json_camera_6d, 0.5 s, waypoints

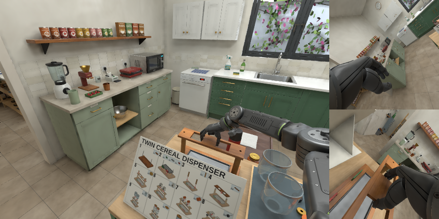R 226 160 748, 0 88 48, -85 -25 47, 60, tips 12 5 105, 20 78 106, 6 78 106, -9 36 47, -18 35 43. L -533 92 288, -7 65 75, -7 75 -66, 16, tips 13 -25 105, 20 -53 105, 5 -54 106, -8 -34 55, -18 -33 50. Base. Head -28 27. Camera 670, 0 -89 -46
{"right": {"position": [0.226, 0.160, 0.748], "rotation": [-0.531, 0.404, -0.745, -0.848, -0.255, 0.465], "gripper": 0.060, "thumb": [0.012, 0.005, 0.105], "index": [0.020, 0.078, 0.106], "middle": [0.006, 0.078, 0.106], "ring": [-0.009, 0.036, 0.047], "little": [-0.018, 0.035, 0.043]}, "left": {"position": [-0.533, 0.092, 0.288], "rotation": [0.995, 0.100, 0.006, -0.071, 0.750, -0.658], "gripper": 0.016, "thumb": [0.013, -0.025, 0.105], "index": [0.020, -0.053, 0.105], "middle": [0.005, -0.054, 0.106], "ring": [-0.008, -0.034, 0.055], "little": [-0.018, -0.033, 0.050]}, "base": [0.000, 0.000, 0.000], "head": [-0.485, 0.476]}

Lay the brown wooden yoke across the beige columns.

{"right": {"position": [0.225, 0.173, 0.754], "rotation": [-0.531, 0.404, -0.745, -0.847, -0.256, 0.465], "gripper": 0.046, "thumb": [0.016, 0.047, 0.094], "index": [0.019, 0.054, 0.105], "middle": [0.005, 0.056, 0.102], "ring": [-0.009, 0.036, 0.047], "little": [-0.018, 0.035, 0.042]}, "left": {"position": [-0.534, 0.092, 0.288], "rotation": [0.995, 0.101, 0.007, -0.072, 0.750, -0.658], "gripper": 0.017, "thumb": [0.013, -0.024, 0.105], "index": [0.020, -0.053, 0.105], "middle": [0.005, -0.053, 0.106], "ring": [-0.008, -0.034, 0.055], "little": [-0.018, -0.033, 0.050]}, "base": [0.000, 0.000, 0.000], "head": [-0.485, 0.476]}
